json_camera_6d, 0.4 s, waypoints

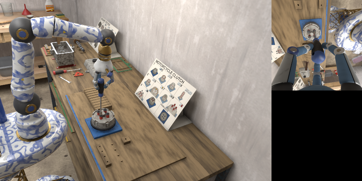R -172 -28 1109, -18 81 56, -98 -20 -2, 28, tips 0 -19 147, 20 13 150, -19 12 150. Base. Camera 919, 7 -83 -56
{"arm": {"position": [-0.172, -0.028, 1.109], "rotation": [-0.095, 0.551, -0.829, -0.980, -0.200, -0.021], "gripper": 0.028, "thumb": [0.000, -0.019, 0.147], "index": [0.020, 0.013, 0.150], "middle": [-0.019, 0.012, 0.150]}, "base": [0.000, 0.000, 0.000]}

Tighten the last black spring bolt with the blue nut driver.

{"arm": {"position": [-0.178, -0.026, 1.112], "rotation": [-0.209, 0.528, -0.823, -0.976, -0.169, 0.140], "gripper": 0.013, "thumb": [0.000, -0.015, 0.146], "index": [0.015, 0.010, 0.149], "middle": [-0.014, 0.008, 0.148]}, "base": [0.000, 0.000, 0.000]}
